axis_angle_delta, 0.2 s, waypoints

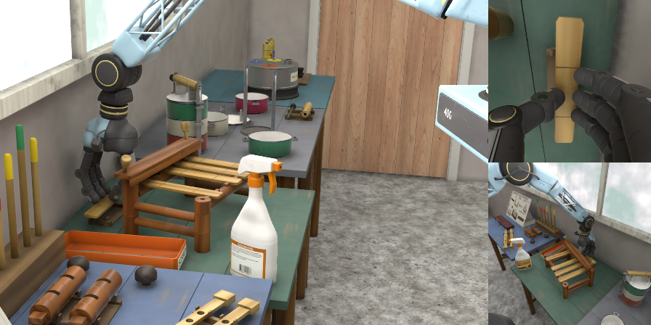R 806 -399 61, 11 -4 -99, 93 -34 12, 8, tips 0 -18 175, 30 14 178, 0 13 178, -30 13 178. Camera 698 1229 654, -12 -94 -31, -99 11 3

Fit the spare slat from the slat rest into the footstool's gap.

position: 0.6 -1.1 3.6; rotation: -0.22 -0.97 -0.13 7.5; gripper: 0.0; thumb: 0.0 1.9 -0.8; index: 0.0 -1.1 -0.4; middle: 0.0 -1.1 -0.4; ring: 0.0 -1.2 -0.5
